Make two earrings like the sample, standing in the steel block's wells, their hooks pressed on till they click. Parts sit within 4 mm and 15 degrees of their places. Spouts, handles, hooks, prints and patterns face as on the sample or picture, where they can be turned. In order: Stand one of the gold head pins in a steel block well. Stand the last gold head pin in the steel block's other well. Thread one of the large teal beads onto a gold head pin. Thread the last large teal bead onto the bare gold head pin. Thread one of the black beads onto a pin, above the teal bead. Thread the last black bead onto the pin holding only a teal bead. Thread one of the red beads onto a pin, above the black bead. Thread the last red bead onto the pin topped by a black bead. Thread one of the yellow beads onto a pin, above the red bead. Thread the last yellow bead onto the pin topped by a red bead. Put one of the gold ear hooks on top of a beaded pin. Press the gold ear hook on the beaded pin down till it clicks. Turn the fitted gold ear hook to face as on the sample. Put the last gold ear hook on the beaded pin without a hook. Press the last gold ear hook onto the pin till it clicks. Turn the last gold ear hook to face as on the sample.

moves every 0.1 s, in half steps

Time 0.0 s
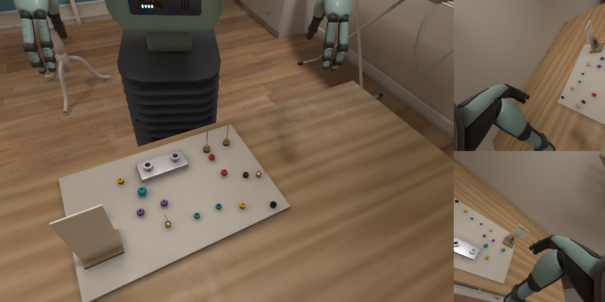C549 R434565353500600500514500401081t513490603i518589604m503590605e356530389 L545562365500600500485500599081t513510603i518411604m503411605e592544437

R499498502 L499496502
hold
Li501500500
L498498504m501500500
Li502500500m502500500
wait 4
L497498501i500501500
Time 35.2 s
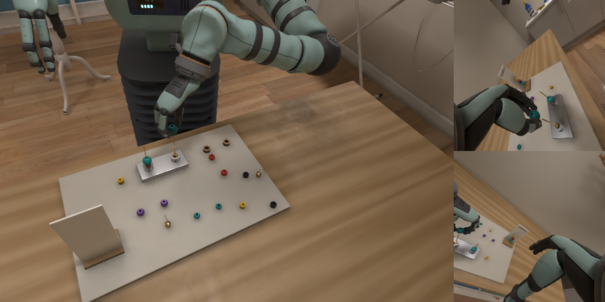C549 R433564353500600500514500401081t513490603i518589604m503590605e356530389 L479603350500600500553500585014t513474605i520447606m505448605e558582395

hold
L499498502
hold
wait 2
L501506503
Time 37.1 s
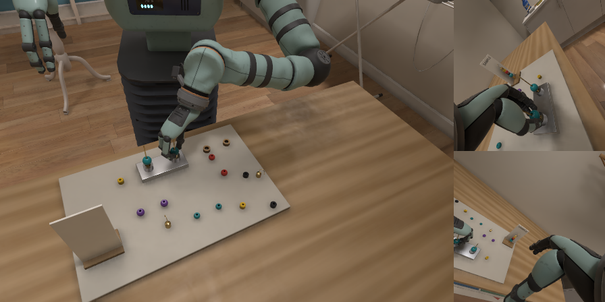C549 R433564353500600500514500401081t513490603i518589604m503590605e356530389 L479621351500600500553500585014t513474605i520447606m505448605e557594400

Lt500497499i500502499
L500498500t500499500i500501500m500501500
Lt500501500i500499500m500499500
L501498503t500501500i500498500m500498500
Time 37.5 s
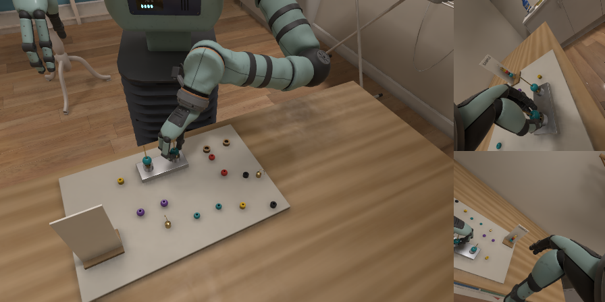C549 R433564353500600500514500401081t513490603i518589604m503590605e356530389 L479621351500600500553500585016t513475605i520447606m505447605e557594400

Lt500502500i500498500m500497500
Lt500503500i500497500m500497500
Lt500505500i500494500m500495500
Li500495500
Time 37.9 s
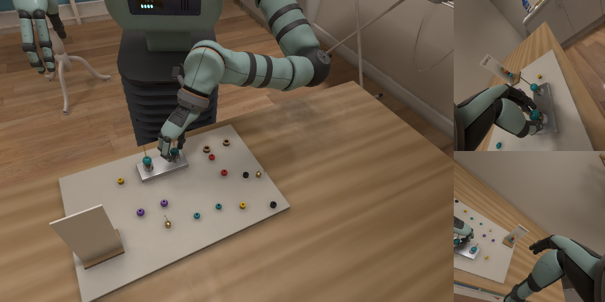C549 R433564353500600500514500401081t513490603i518589604m503590605e356530389 L479622351500600500553500585023t512478605i520442606m505443605e557594401

Li500497500
L499494502
L501484503
L507476499
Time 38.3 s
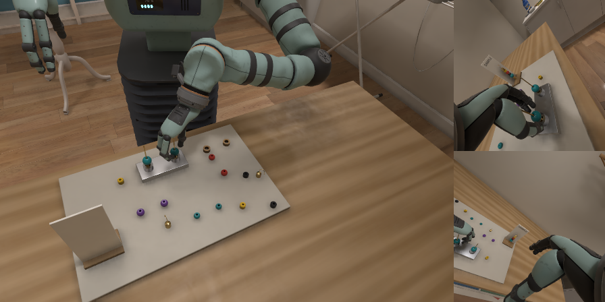C549 R433564353500600500514500401081t513490603i518589604m503590605e356530389 L479620351500600500553500585027t512480605i520440606m505441605e557593400

L528480484e513494506
L552490470
L577502464
L593508465i500501500m500501500
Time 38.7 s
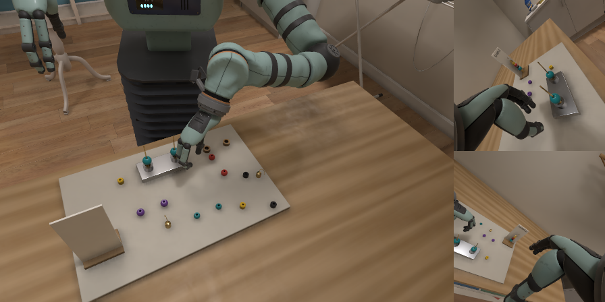C549 R433565353500600500514500401081t513490603i518589604m503590605e356530389 L492619344500600500553500585027t512480605i520441606m505441605e563591403

L602510478
L605510495
L597510507
L582508513t500499500
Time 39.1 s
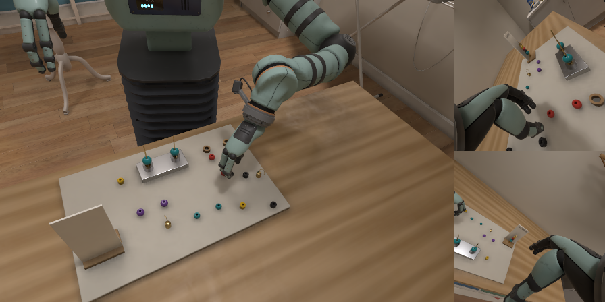C549 R433564353500600500514500401081t513490603i518589604m503590605e356530389 L514622342500600500553500585026t512480605i520441606m505442605e575590414

L557504512
L530502506
L512500503
hold
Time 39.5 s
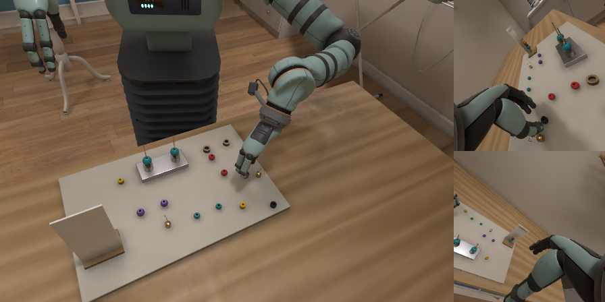C549 R433564353500600500514500401081t513490603i518589604m503590605e356530389 L520623343500600500553500585025t513479605i520441606m505442605e579589419

hold
hold
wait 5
L499510502t500498500i500502500m500501500
L499524502t500495499i500504499m500503499
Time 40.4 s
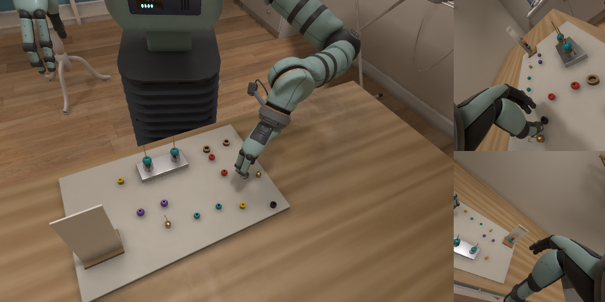C549 R433564353500600500514500401081t513490603i518589604m503590605e356530389 L520624343500600500553500585025t513479605i520442606m505442605e579589419

L498526504t500498500i500502500m500501500
L498524504t500496499i500503499m500502499
L499516502t500499500i500502500m500501500
L499508502t500497500i500505500m500504500
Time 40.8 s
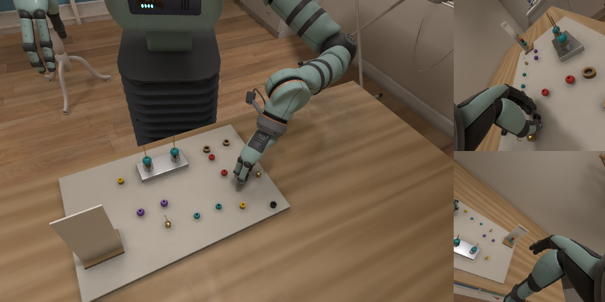C549 R433564353500600500514500401081t513490603i518589604m503590605e356530389 L520629343500600500553500585018t513475604i520445605m505444605e578592420

L499504502t500497500
Li500505500m500504500
Lt500497500i500505500m500504500
Lt500497500i500506500m500504500
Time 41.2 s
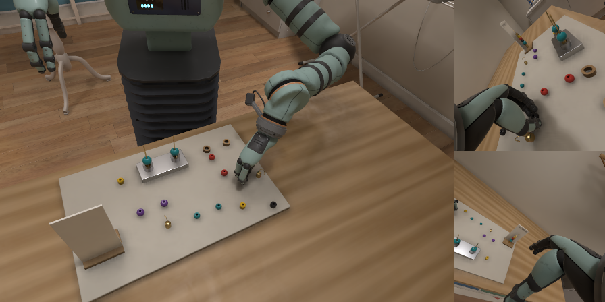C549 R433564353500600500514500401081t513490603i518589604m503590605e356530389 L520630343500600500553500585011t513473604i520450606m505448605e578593420

Li500506500m500504501
Lt500501500i499507499m500505500
Lt500498500i499503499m500501500
Lt500494498i499503498m500501498
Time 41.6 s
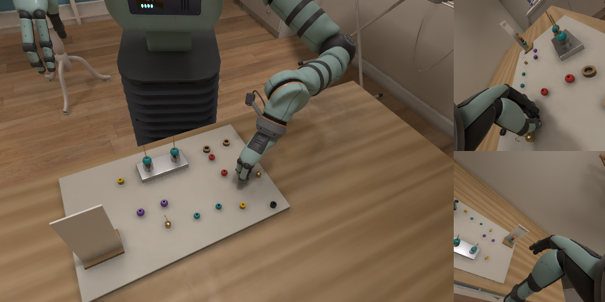C549 R433564353500600500514500401081t513490603i518589604m503590605e356530389 L520630343500600500553500585008t513474605i520454606m505452606e578593420

L501496503t501493498i499501499
L501488503t501492498i499503499m500502499
L495480502t501494499
L477474502
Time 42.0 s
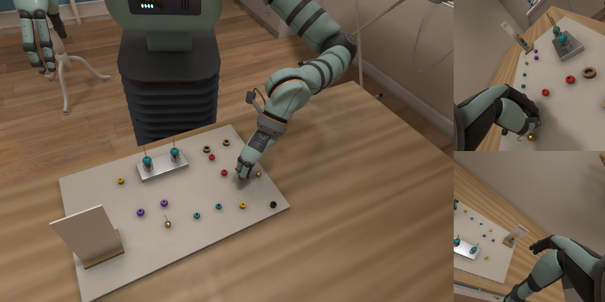C549 R433564353500600500514500401081t513490603i518589604m503590605e356530389 L520628343500600500553500585007t513471604i520453606m506451605e578592420

L457470501e482502473
L436464500
L416458499
L409454500
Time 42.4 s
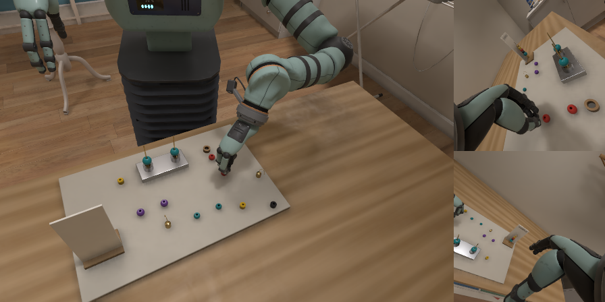C549 R433564353500600500514500401081t513490603i518589604m503590605e356530389 L506621343500600500553500585007t512472605i520453606m506451605e572591411

L408456502
L408458502
L408458502
L409460500
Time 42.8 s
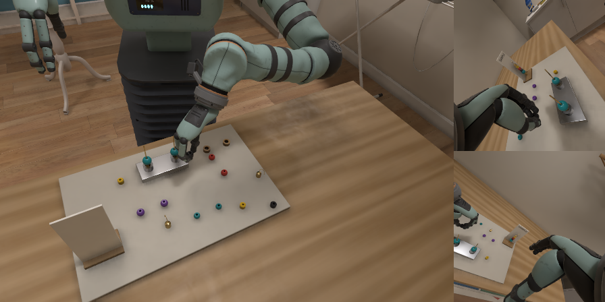C549 R433564353500600500514500401081t513490603i518589604m503590605e356530389 L486612343501600500553500585007t512472605i520453606m506451605e560587399

L411460501
L420464501e434484462
L433468501
L456478503
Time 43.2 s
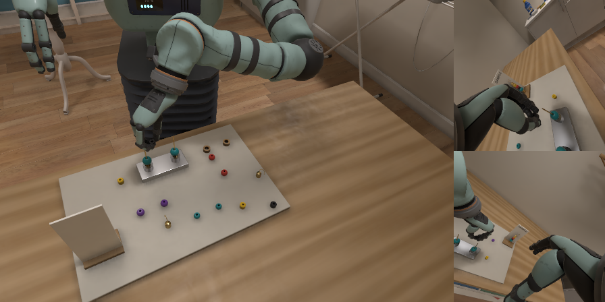C549 R433565353500600500514500401081t513490603i518589604m503590605e356530389 L468605343500600500553499585007t512472605i520453606m506451605e546582390

L476486504
hold
hold
hold
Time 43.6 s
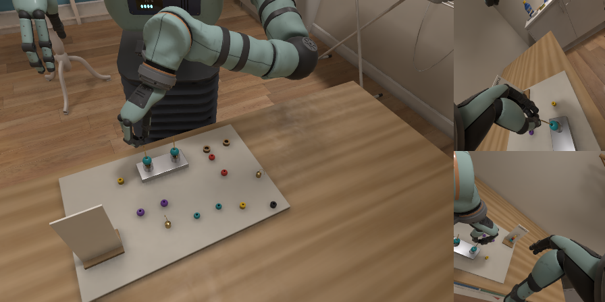C549 R433565353500600500514500401081t513490603i518589604m503590605e356530389 L464604343500600500553500585007t512472605i520453606m506451605e543581388

hold
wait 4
L504496502
hold
hold
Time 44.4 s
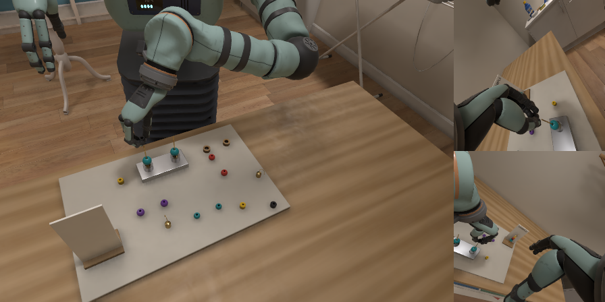C549 R433564353500600500514500401081t513490603i518589604m503590605e356530389 L465604343500600500553500585007t512472605i520453606m506451605e543581388

hold
L503506504
L502514505
L503514504
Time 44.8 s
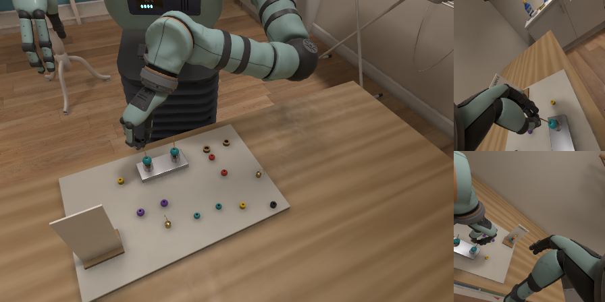C549 R433565353500600500514500401081t513490603i518589604m503590605e356530389 L465606343500600500553500585007t512472605i520453606m506451605e544582389

L501514503
L501520503
L501524503
L501532503
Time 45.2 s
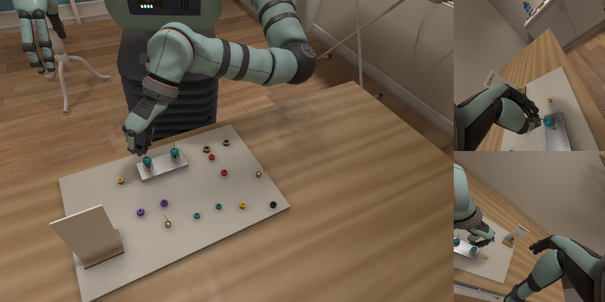C549 R433564353500600500514500401081t513490603i518589604m503590605e356530389 L465611343500600500553500585007t512472605i520453606m506451605e544585390

L501536503
L501526503
L501516503
hold
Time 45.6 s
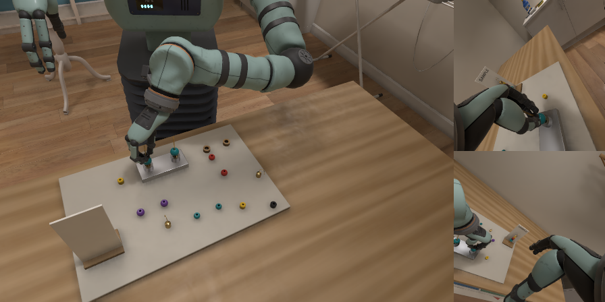C549 R433564353500600500514500401081t513490603i518589604m503590605e356530389 L465617343500600500553500585007t512472605i520453606m506451605e544589392

hold
hold
L501498503t501497499i500501499m500501499
Lt499500500i500501500m500501500
Lt500501500i500499500m500499500
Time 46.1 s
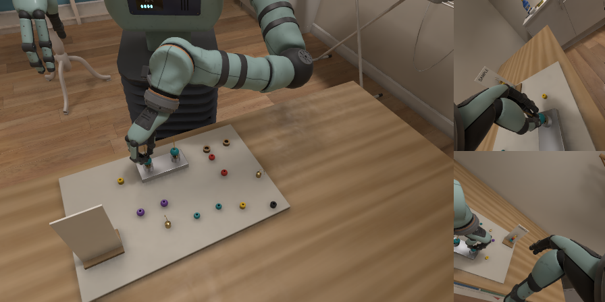C549 R433564353500600500514500401081t513490603i518589604m503590605e356530389 L465617343500600500553500585008t512473605i521452606m506451605e544589392

L501498503t500502500i500498500m500498500
Lt500502500i500497500m500497500
Lt500503500i500497500m500497500
Lt500505500i500492500m500495500
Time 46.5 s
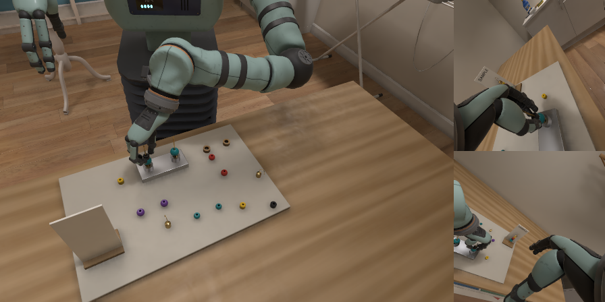C549 R433564353500600500514500401081t513490603i518589604m503590605e356530389 L465617343500600500553500585014t512475605i520450606m506448605e544590392

L502494501t501500500i500496500m500499500
L502488501t500504500i500493500m500494500
L505480503500498500500
L518482500t500503500
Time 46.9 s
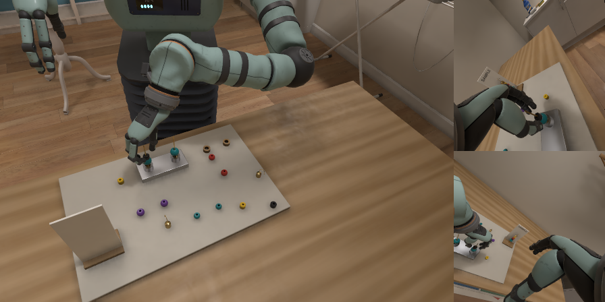C549 R433565353500600500514500401081t513490603i518589604m503590605e356530389 L466615343500600500552500585024t512479605i520442606m506442605e544588391

L537490493500496500500
L565498485500494500500
L587504480500494500500
L600508477500494500500
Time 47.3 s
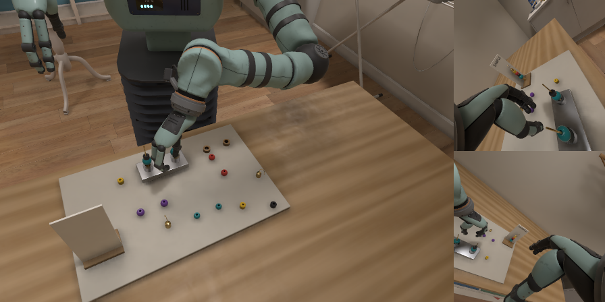C549 R433565353500600500514500401081t513490603i518589604m503590605e356530389 L481616339500600500549500587025t512479605i520442606m506441605e553588395

L603508476500492500500
L600508477500492500500
L598510476498494499500
L599510475498494499500
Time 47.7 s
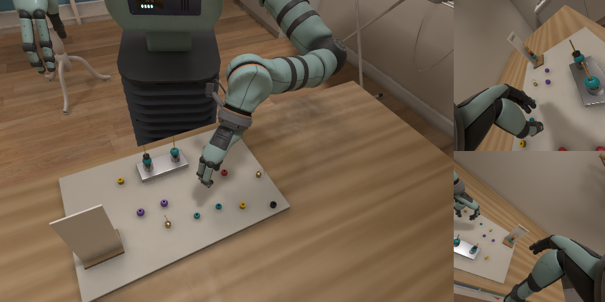C549 R433564353500600500514500401081t513490603i518589604m503590605e356530389 L503618333500600500544500590025t512479605i520442606m506441605e565588403

L598510476500492500500e534504532
L600510477500492500500
L597510478500494500500
L587508480498494499500
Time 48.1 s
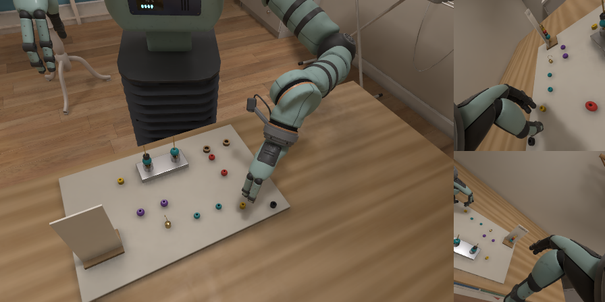C549 R433564353500600500514500401081t513490603i518589604m503590605e356530389 L525621327499600500540500592025t512479605i520442606m506441605e573588410

L575506483499494497500
L550504489
L528502493500498500500
hold
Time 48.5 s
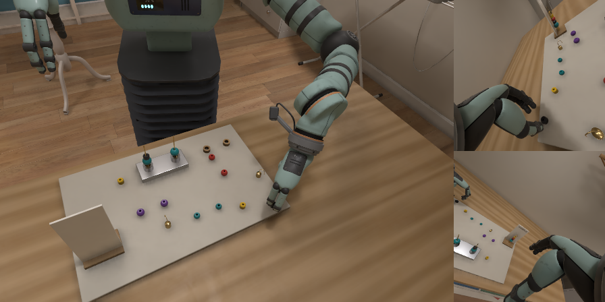C549 R433564353500600500514500401081t513490603i518589604m503590605e356530389 L535623325500600500537500593025t512479605i520442606m506441605e575587412

L502496501
hold
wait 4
L496498503
hold
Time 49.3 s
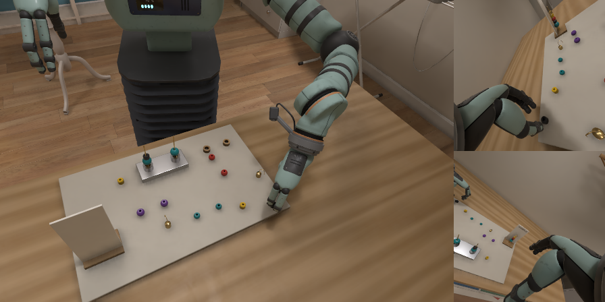C549 R433564353500600500514500401081t513490603i518589604m503590605e356530389 L535623325500600500537500593025t512479605i520442606m506441605e575587412

hold
L499496502
hold
L499498502t500498500i500503500m500503500
L499510502t500495499i499504499m500502499
L498522504t501493499i499505499m500502499
L498526504t500499500i500501500m500502500
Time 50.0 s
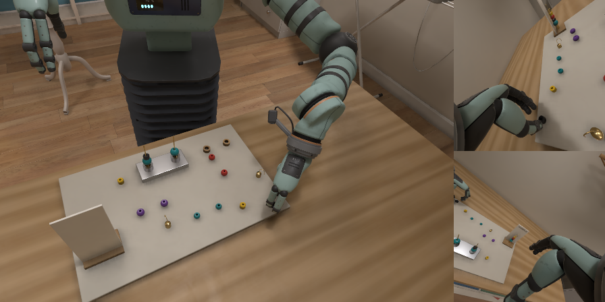C549 R433564353500600500514500401081t513490603i518589604m503590605e356530389 L534625325500600500537500593019t513476604i520445605m506443605e575588412

L499522502t500499500i500503500
L499516502t500497500i500504500m500504500
L499510502t500496500i500506500m500505500
Lt500496500i500505500m500505500
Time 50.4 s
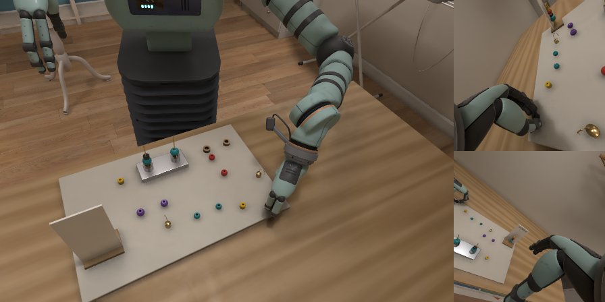C549 R433564353500600500514500401081t513490603i518589604m503590605e356530389 L534630325500600500537500593012t513473604i520449605m506447605e574591413

Lt500496500i500505500m500504500
Lt499500500i500506500m500505500
Lt500499499i500502499m500501499
Lt500495498i499502499m500501499
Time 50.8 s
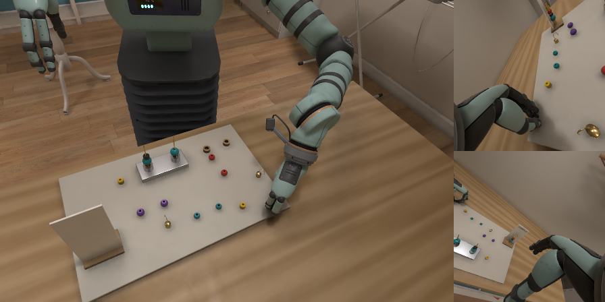C549 R433564353500600500514500401081t513490603i518589604m503590605e356530389 L534630325500600500537500593008t512473605i520453606m506451605e574591413

Lt501494498i499500499
Lt501493499i499502500m499502500
Lt501495499i500502499
Li500503499
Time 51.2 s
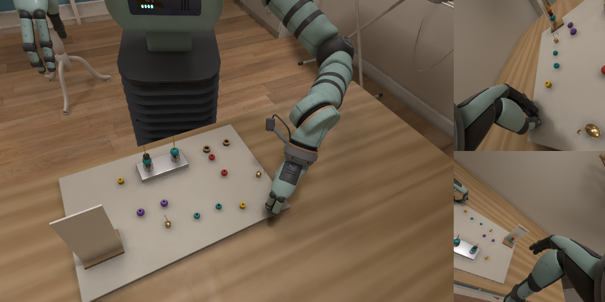C549 R433564353500600500514500401081t513490603i518589604m503590605e356530389 L534630325500600500537500593007t513471604i520452606m505449606e574591413

L498488504m500503499
L496478505
L476472513
L453468524
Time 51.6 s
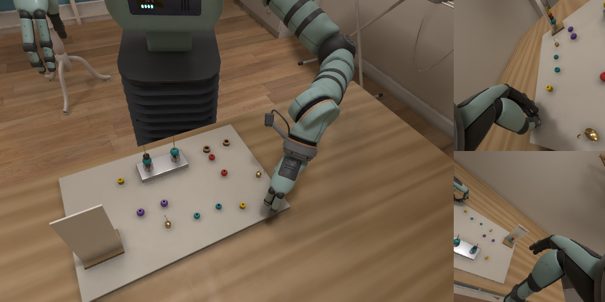C549 R433564353500600500514500401081t513490603i518589604m503590605e356530389 L532627326500600500537500593007t513471604i520452605m505450606e574589413

L432464534
L416460540
L410458543
L410458543i499503499
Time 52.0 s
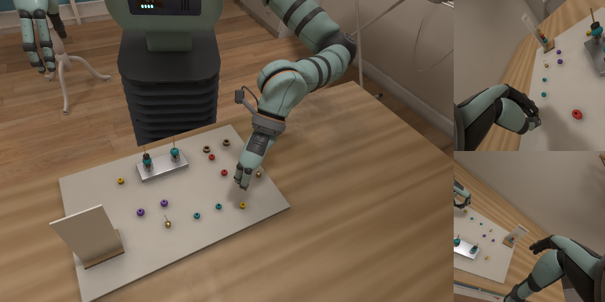C549 R433564353500600500514500401081t513490603i518589604m503590605e356530389 L515619334500600500537500593007t513471604i520452605m505450606e573587410

L410458543
L410460543t500495499
L408460542
L411460541e452488457
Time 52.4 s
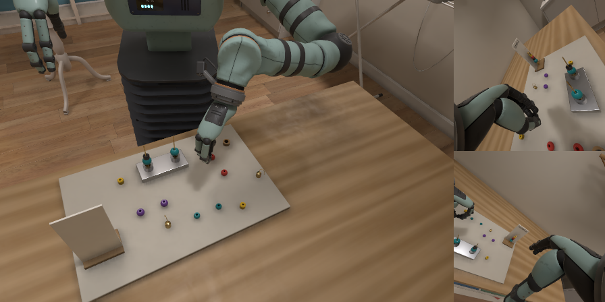C549 R433564353500600500514500401081t513490603i518589604m503590605e356530389 L495610343500600500537500593007t513471604i520453605m505450606e566584402

L419464539
L430470535
L452478526
L474486516
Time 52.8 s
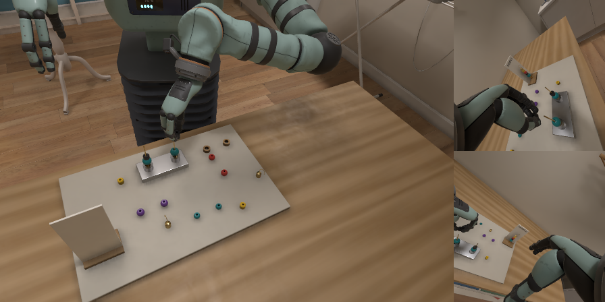C549 R433564353500600500514500401081t513490603i518589604m503590605e356530389 L480604350500600500537500593007t513471604i520453605m505450606e557580394

L490492506
hold
L501496503
hold
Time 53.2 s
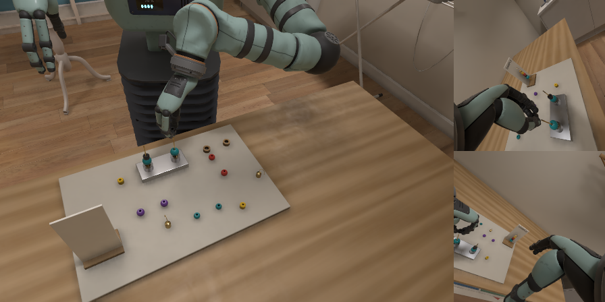C549 R433564353500600500514500401081t513490603i518589604m503590605e356530389 L478603351500600500537500593007t513471604i520453605m505450606e556580394

hold
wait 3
L504498502
hold
hold
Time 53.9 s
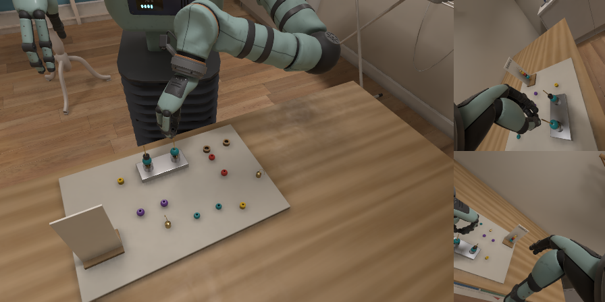C549 R433564353500600500514500401081t513490603i518589604m503590605e356530389 L479604351500600500537500593007t513471604i520453605m505450606e556580394

hold
L500506504
L501514507
L501514507
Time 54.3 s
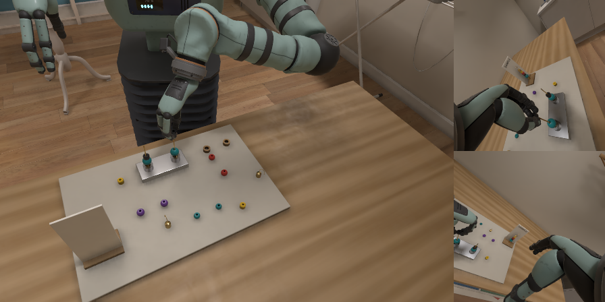C549 R433565353500600500514500401081t513490603i518589604m503590605e356530389 L479606351500600500537500593007t513471604i520453605m505450606e557581394

L501514503
L501518503
L501524503
L501532503
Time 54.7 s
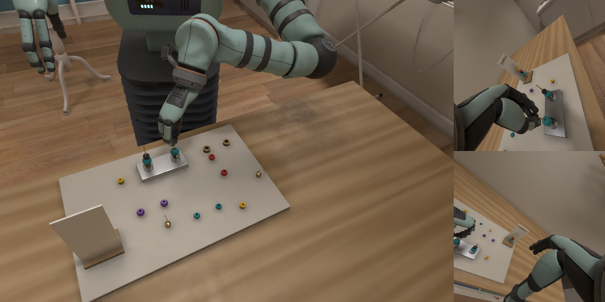C549 R433564353500600500514500401081t513490603i518589604m503590605e356530389 L479611351500600500537500593007t513471604i520453605m505450606e557584396

L501536503
L501528503
L501516503
hold
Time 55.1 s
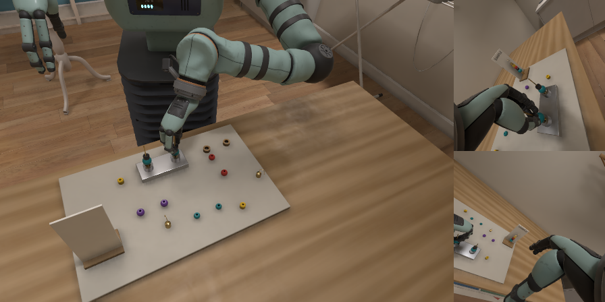C549 R433564353500600500514500401081t513490603i518589604m503590605e356530389 L479617351500600500537500593007t513471604i520453605m505450606e557589397

L499498502
hold
L501498503
Lt500497499i500502500
